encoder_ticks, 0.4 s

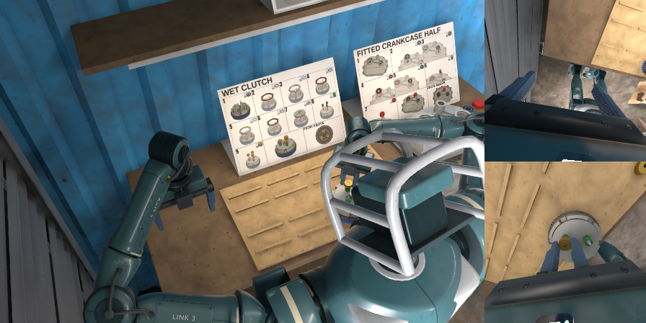R joints 95 48 -94 112 -88 88 -71, 420 -185 107, 0 0 -100, -71 -70 0, 24. L joints 136 68 -97 110 -60 116 -131, 337 320 338, 0 -1 -100, 0 -100 1, 110. Torso joints 384. Base. Camera -271 389 1126, 65 -23 -73, -39 -92 -6
3125,2595,974,3327,1051,3051,1245,24,3593,2817,940,3301,1369,3363,553,110,384,0,0,2048

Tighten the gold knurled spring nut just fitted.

3139,2595,958,3327,1058,3045,1834,16,3594,2816,941,3300,1371,3365,554,110,383,0,0,2048
